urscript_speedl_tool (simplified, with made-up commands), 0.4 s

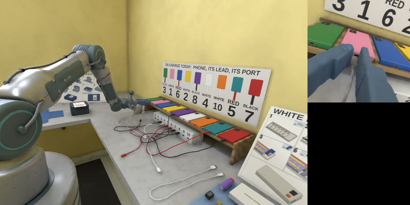R -25 309 1054, 84 8 53, 53 0 -84, 10. Base. Camera 426, 1 28 96, 100 -4 0

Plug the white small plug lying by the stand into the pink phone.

speedl(in_tool([-0.002, 0.003, -0.001, 0.00, 0.00, 0.00]), a=5)
rq_move(238)
set_base([0.000, 0.000, 0.000])
